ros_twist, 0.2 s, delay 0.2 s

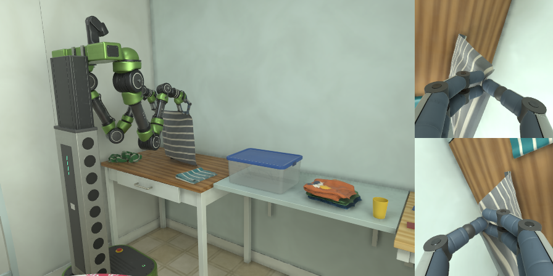R 575 -143 1175, 52 0 -86, -83 27 -49, 0, tips 0 -5 141, 12 6 144, -12 7 145. L 575 137 1175, 52 0 -85, 84 21 51, 0, tips 0 7 141, 12 -8 144, -12 -7 144. Base. Camera -837 -1559 1400, 74 65 -20, 66 -75 -2

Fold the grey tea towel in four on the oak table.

right_twist: {linear: {x: -0.102, y: -0.003, z: -0.055}, angular: {x: -0.04, y: 0.31, z: 0.00}}
right_gripper: {position: 0.000}
right_thumb: {thumb_x: 0.000, thumb_y: 0.000, thumb_z: 0.000}
right_index: {index_x: 0.000, index_y: 0.000, index_z: 0.000}
right_middle: {middle_x: 0.000, middle_y: 0.000, middle_z: 0.000}
left_twist: {linear: {x: -0.100, y: -0.001, z: -0.054}, angular: {x: 0.00, y: 0.29, z: 0.00}}
left_gripper: {position: 0.000}
left_thumb: {thumb_x: 0.000, thumb_y: 0.000, thumb_z: 0.000}
left_index: {index_x: 0.000, index_y: 0.000, index_z: 0.000}
left_middle: {middle_x: 0.000, middle_y: 0.000, middle_z: 0.000}
cmd_vel: {linear: {x: 0.000, y: 0.000}, angular: {z: 0.00}}
